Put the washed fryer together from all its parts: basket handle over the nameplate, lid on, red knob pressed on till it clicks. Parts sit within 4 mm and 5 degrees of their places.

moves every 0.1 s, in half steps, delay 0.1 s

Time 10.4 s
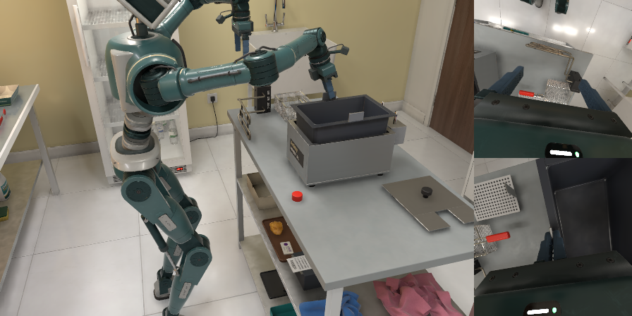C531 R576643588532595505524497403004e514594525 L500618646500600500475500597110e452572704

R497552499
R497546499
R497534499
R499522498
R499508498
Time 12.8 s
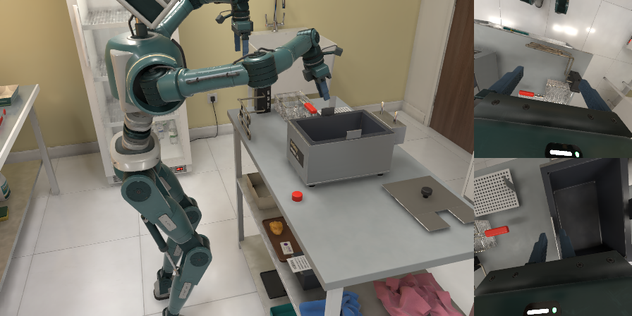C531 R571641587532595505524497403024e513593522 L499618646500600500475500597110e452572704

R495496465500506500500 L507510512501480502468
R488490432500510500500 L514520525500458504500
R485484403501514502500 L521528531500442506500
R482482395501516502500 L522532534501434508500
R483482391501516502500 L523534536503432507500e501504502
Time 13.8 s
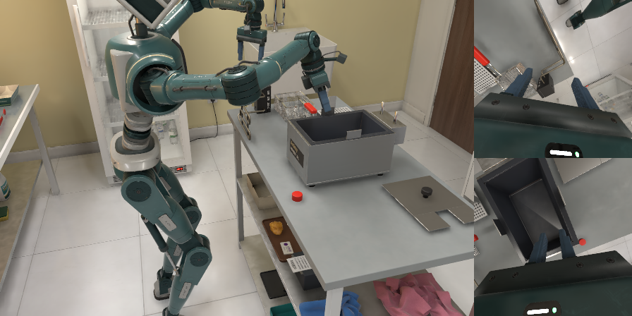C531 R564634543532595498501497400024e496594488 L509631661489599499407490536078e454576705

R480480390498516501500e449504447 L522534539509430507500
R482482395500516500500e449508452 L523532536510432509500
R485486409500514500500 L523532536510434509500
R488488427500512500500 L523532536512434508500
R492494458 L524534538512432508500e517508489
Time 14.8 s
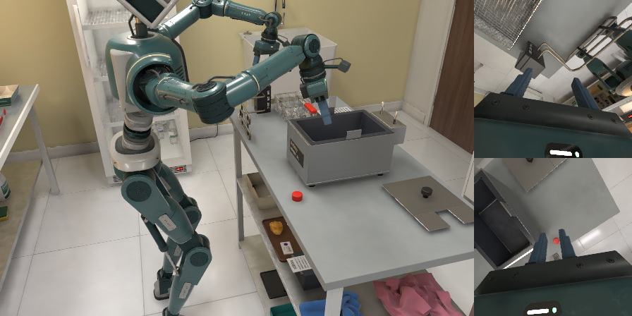C531 R558629514532595492485497401024e483596475 L521649681475597497440482422078e464582699

L523534536516434509500
L522534539519434510500
L523532536522434511500
L522530534521438509500
L519526531518446508500e526542479
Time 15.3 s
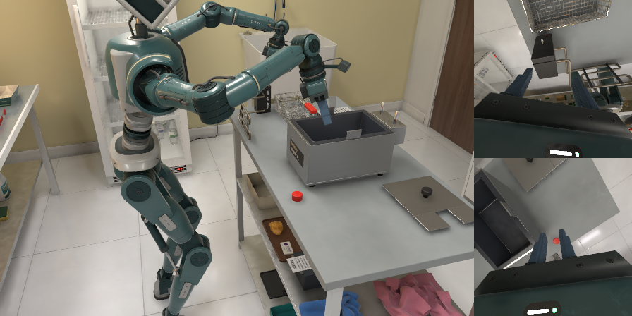C531 R558629514532595492485497401024e483597476 L527657690468595496496495400078e472592693

L514522525514458507500
L508514514508476503500
L504506505504490500500
L501500502
hold
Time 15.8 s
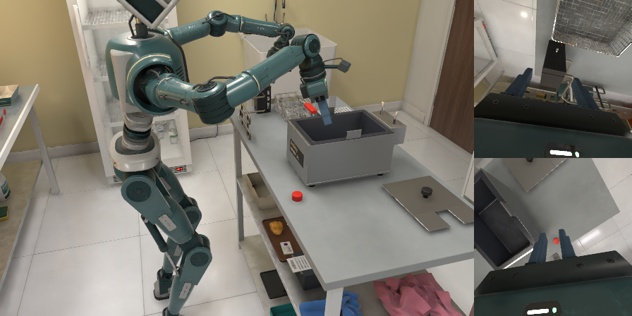C531 R558629514532595492485497401024e483597476 L530661694465594496523504403078e475597691

hold
hold
L493518498
L488538496500502500500
L483554496
L481560497
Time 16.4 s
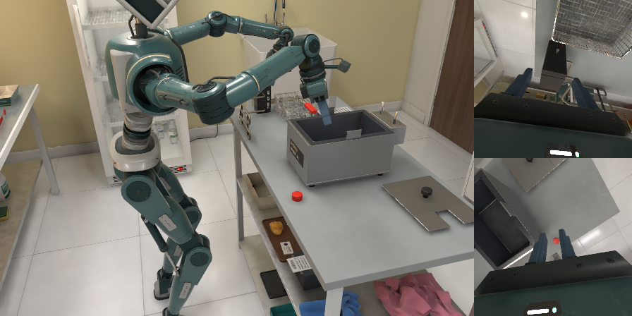C531 R558629513531595492485497401024e483597476 L528665694465594496522504402078e474598692

L480560497e485526523
L480556497e487530522
L484546498e491520514
L488534498502500499500
L493518498
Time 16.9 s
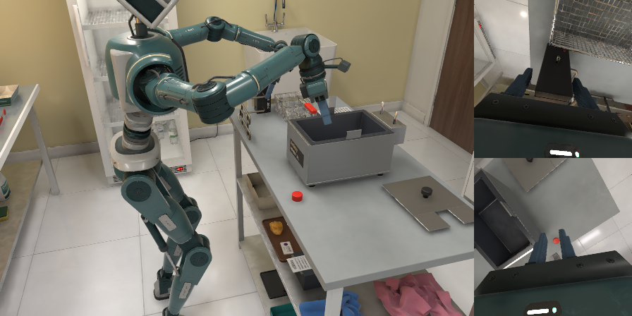C531 R558629514531595492485497401024e483596475 L523679693465594496522504402078e471604697

hold
hold
hold
L500498500500500500460
L500498500500500500460
L500500500500500500460
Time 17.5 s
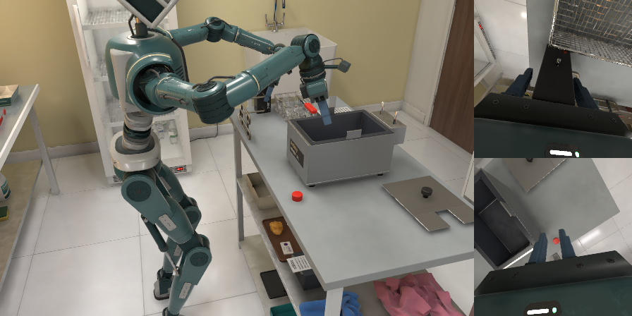C531 R558629514531595492485497401024e483596475 L523682693466594497522505402067e471604698

L500500500500500500460
L500500500500500500460
L500500500500500500490
L500500500500500500490
L500500500502500499490
L500480500
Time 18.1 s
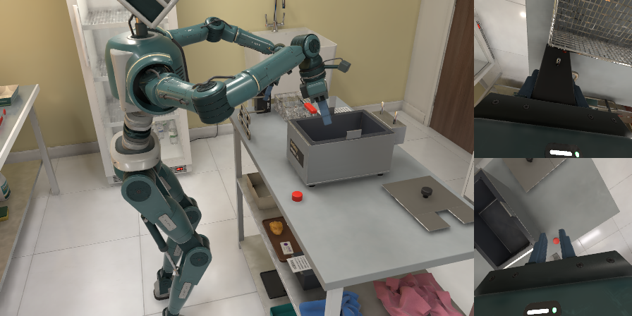C531 R558629513531595492485497401024e483596475 L523682693466594496522504403052e471604698

L500446500
L500408500
L501382497
L501376497
L499378498
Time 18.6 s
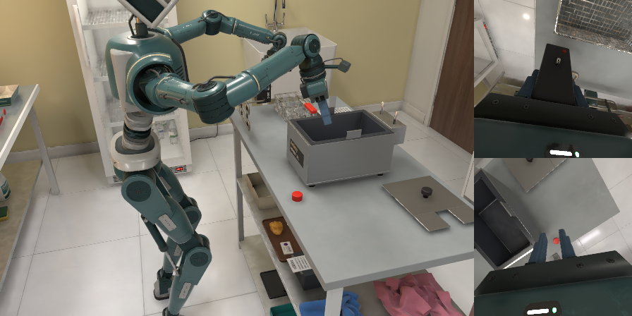C531 R558629514531595492485497401024e483596475 L523666693467594498522506403052e468596699

L499380498497500503500
L499380496
L499390496496500501500
L499406498
L497434499
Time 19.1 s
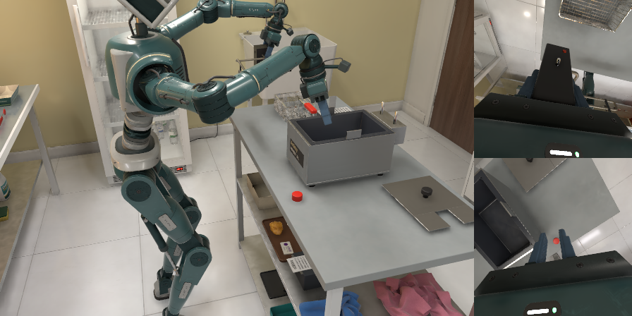C531 R559629514531595492485497401024e483596475 L523634693466594497521505402052e466582696

L499466498
hold
hold
hold
L497496499496500501500
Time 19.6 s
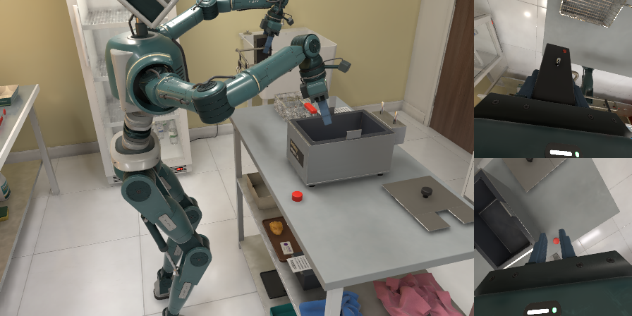C531 R559629514531595492485497401024e483596475 L523628693466594498522505402052e466581695

hold
L497496499495500504500 B501499494
L499496498 B503498484
B505496472
L500496496498500501500 B507494461
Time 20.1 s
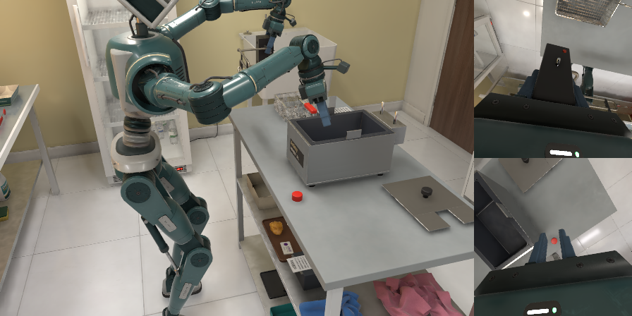C531 R556628507531595491481497402024e479596472 L528628688465594498517504402052e472581692

B509493451
B510492442
B511490433
B512489427
B513488423
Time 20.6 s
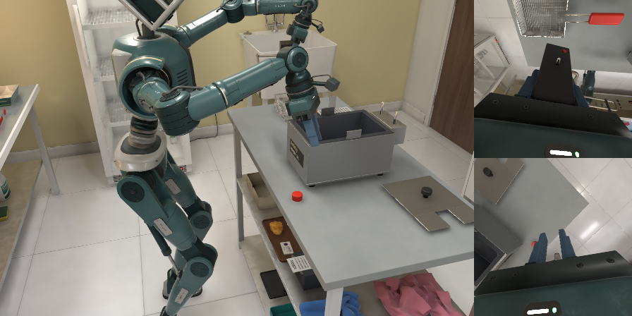C531 R541629474528595484460497408024e458596457 L553628657466594506496504400052e499581673

B514488420
B514488419
B513488419
B513488423
B512489426
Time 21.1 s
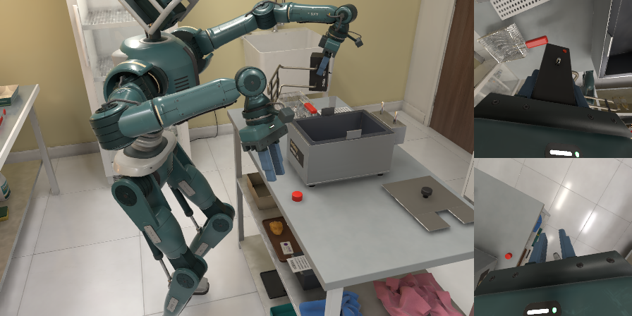C531 R510629437523595477436497424024e426596444 L574628609469594515467504406052e527581640

B512490432
B510491440
L498496501496500501500 B509492449
B507494458
B505496470
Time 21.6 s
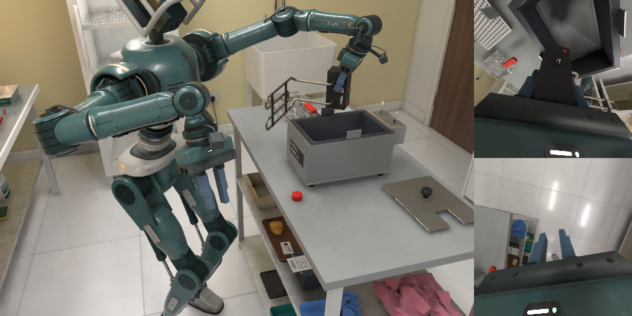C531 R482629416518595473421497439024e401596441 L580628571473594521448504415052e541581612

B503498481
hold
hold
L503494501496502501500 B500500500
L514486503490508491500
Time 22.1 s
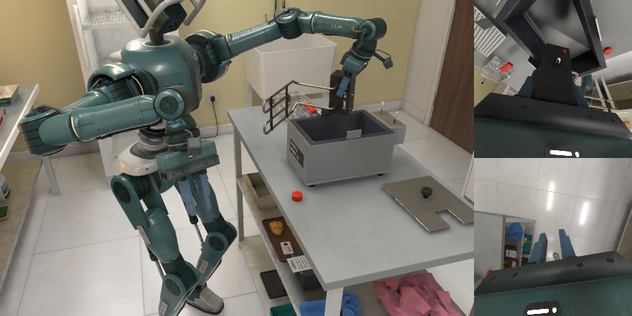C531 R477629414517595472419497441024e397596442 L581628565474594521445503417052e543581608

L527478504484514481500
L540470508476518473500
L547466509473522470500
L549464509470522469500
L546464508467524470500
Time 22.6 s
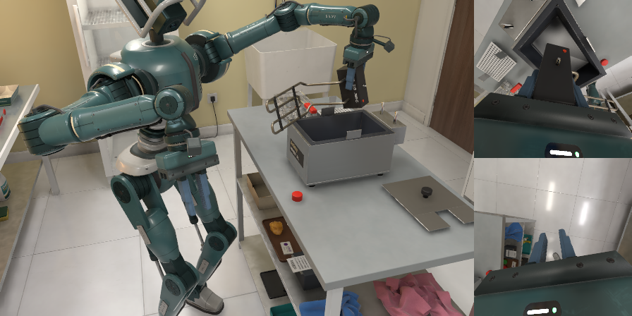C531 R477629414516595472419497441024e397596442 L592622567503600503432504427052e541577621

L543464506466524473500
L546466508466524475500
L545468506464522475500
L543472505461522477500
L541478505461524477500
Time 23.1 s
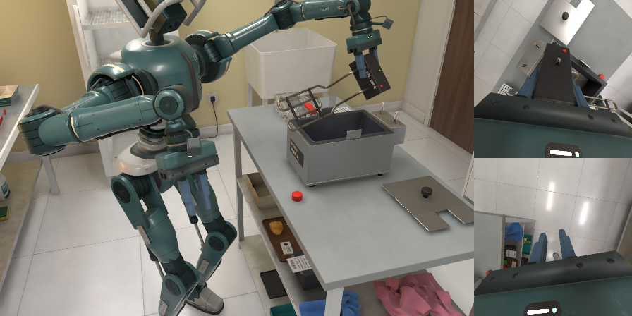C531 R477629414516595472419497441024e397596442 L604614568526591469418503442052e539581638

L539484506460524479500
L539490506458524482500
L539494506457524483500
L538500504457522485500
L536508505457522485500
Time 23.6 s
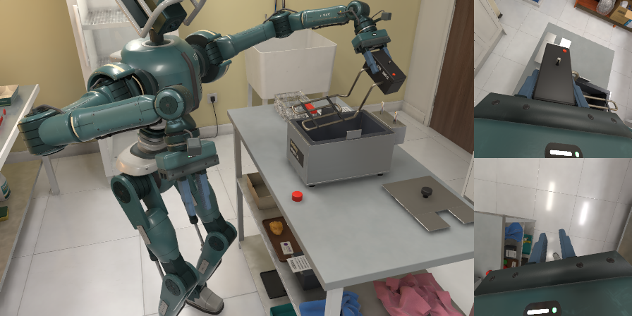C531 R477629414516595472419497441024e397596442 L613613569530570436409502459052e538591647

L537520507456524487500
L536534509457524489500
L529558508463518493500
L519576503473512496500
L507574502484508498500
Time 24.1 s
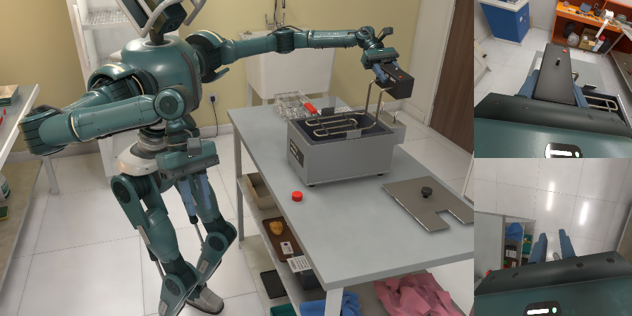C531 R477629414516595472419497441024e397596442 L623623571521540411403501477052e541606647

L500556500
L496530501e501508497
hold
L496496500
hold
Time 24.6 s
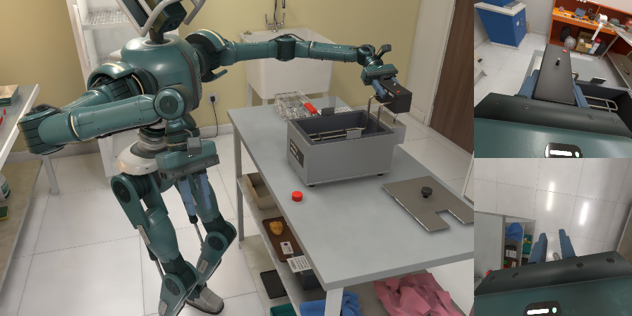C531 R477629414516595472419497441024e397596442 L623634571520536409402501479052e541612645

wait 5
L498494501
hold
hold
hold
L497496503497500503500
L498498507
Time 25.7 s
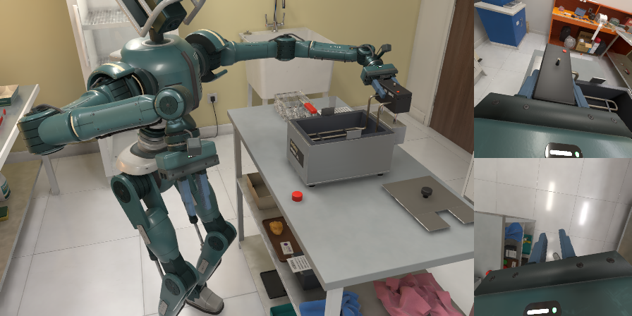C531 R477629414516595472419497441024e396596442 L623634571519536409402501480052e541612646

L499500509495498504500
L500502511495498504500
L498500512495498504500
L498500512
L498502507497500503500
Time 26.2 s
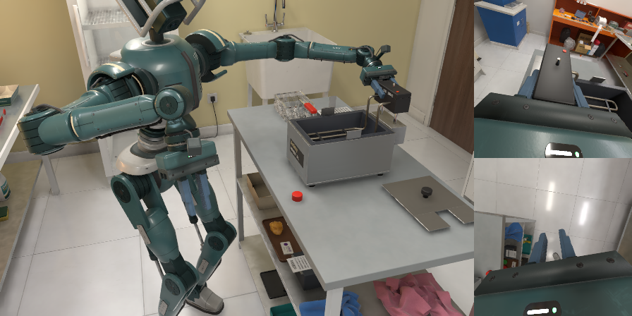C531 R477629414516595472419497441024e397596442 L624635573520534408402499478052e541613647

L499506503497500503500
L497508499
L498508501
L498508501
L499508498
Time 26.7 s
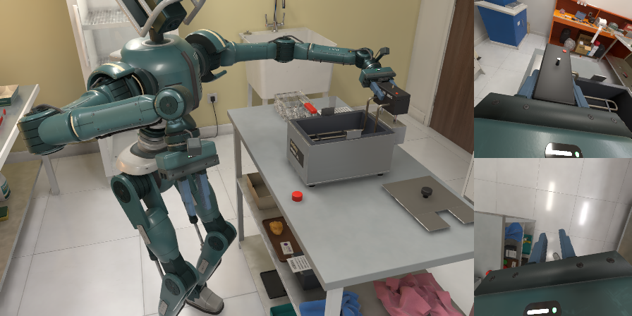C531 R477629414516595472419497441024e397596442 L623637574520534408402498478052e541614647

L497508499
L498508501
L498508501
L498508501
L498506501
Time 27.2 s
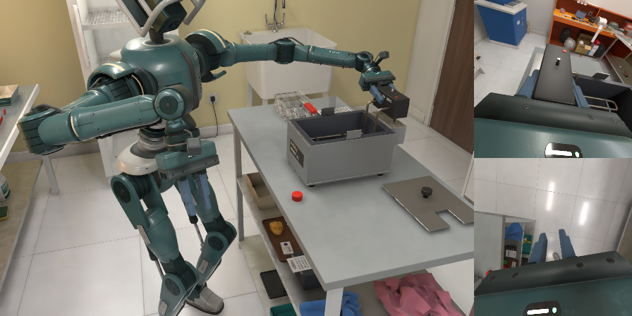C531 R477629414516595472419497441024e396596442 L624641574520534408402498478052e541616646

L498506501
L498508501
L497508499
L497508499
L498506501
